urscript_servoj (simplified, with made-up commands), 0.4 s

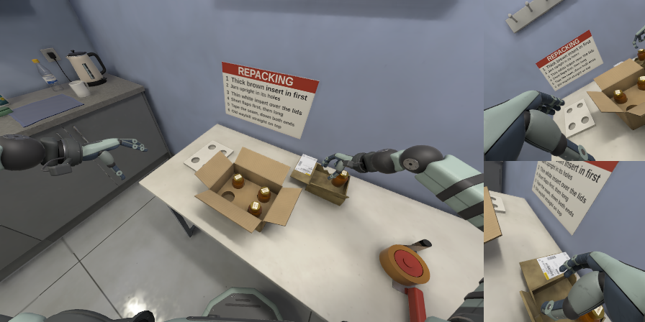R joints 104 68 78 94 49 -3 -53, 561 -319 160, 0 36 -93, 100 -2 0, 52, tips 13 7 105, 20 71 105, 6 72 106, -8 34 55. L joints 155 90 55 109 62 -25 -71, 449 337 300, 10 -42 -90, -91 33 -25, 81, tips 13 10 103, 18 -89 104, 3 -89 105, -11 -90 102. Torso joints 712. Base. Head 2 46. Camera 134 3 647, 69 3 -72, 4 -100 0
right: servoj([1.8168, 1.1951, 1.3552, 1.6460, 0.8484, -0.0557, -0.9294])
right: rq_move(91)
right: set_thumb([0.013, 0.007, 0.105])
right: set_index([0.020, 0.071, 0.105])
right: set_middle([0.006, 0.072, 0.106])
right: set_ring([-0.008, 0.034, 0.055])
left: servoj([2.7111, 1.5627, 0.9567, 1.8954, 1.0895, -0.4309, -1.2342])
left: rq_move(0)
left: set_thumb([0.013, 0.010, 0.103])
left: set_index([0.018, -0.089, 0.104])
left: set_middle([0.003, -0.089, 0.105])
left: set_ring([-0.011, -0.090, 0.102])
set_torso([0.712])
set_base([0.000, 0.000, 0.0000])
set_head([0.0388, 0.8020])

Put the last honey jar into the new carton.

right: servoj([1.7875, 1.1465, 1.2900, 1.3105, 0.7766, -0.1469, -1.0069])
right: rq_move(90)
right: set_middle([0.006, 0.071, 0.106])
set_base([0.000, 0.000, -0.0003])
set_head([0.0404, 0.8031])
